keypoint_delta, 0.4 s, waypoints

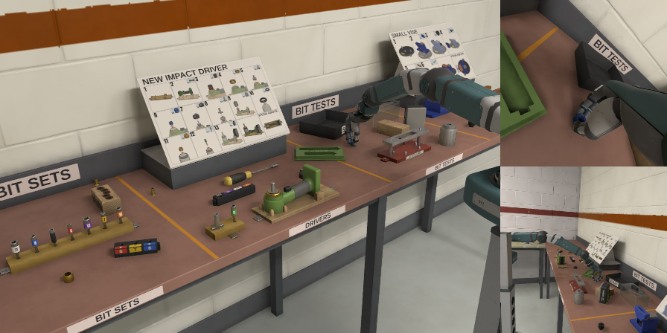R 372 672 1763, 0 100 0, -29 0 96, 14, tips 15 31 124, 21 59 126, 5 60 125. Base. Camera 690, -2 40 92, 100 4 0

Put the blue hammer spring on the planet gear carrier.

R500485501496500513504500485t501508498i499494498m500497499 B500500500
